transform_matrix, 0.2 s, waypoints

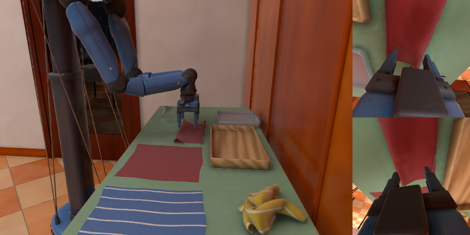R 480 6 67, 0 0 -100, 100 1 0, 68. L 480 158 66, 0 0 -100, -100 -1 0, 70. Base. Camera 597 -1183 468, -14 95 -29, 99 14 -1
right matrix: -0.012 1.000 0.003 0.480 1.000 0.012 -0.002 0.006 -0.002 0.003 -1.000 0.067; gripper: 0.068
left matrix: 0.006 -1.000 0.003 0.480 -1.000 -0.006 0.004 0.158 -0.004 -0.003 -1.000 0.066; gripper: 0.070
base: 0.000 0.000 0.000

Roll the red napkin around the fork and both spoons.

right matrix: -0.011 1.000 0.002 0.455 1.000 0.011 0.000 0.022 0.000 0.002 -1.000 0.064; gripper: 0.076
left matrix: 0.006 -1.000 0.002 0.454 -1.000 -0.006 -0.002 0.141 0.002 -0.002 -1.000 0.064; gripper: 0.076
